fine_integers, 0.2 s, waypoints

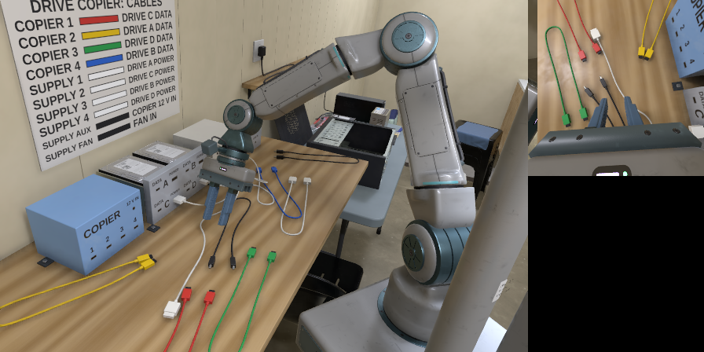R 393 302 76, -25 39 -89, 85 53 0, 30. Base. Camera -248 565 548, 76 -45 -47, -48 -88 6
39349,30205,7615,-13052,-23648,-3178,2973,0,0,0

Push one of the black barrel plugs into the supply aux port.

37482,31223,7545,-11169,-24440,-2663,2973,-2,1,-2
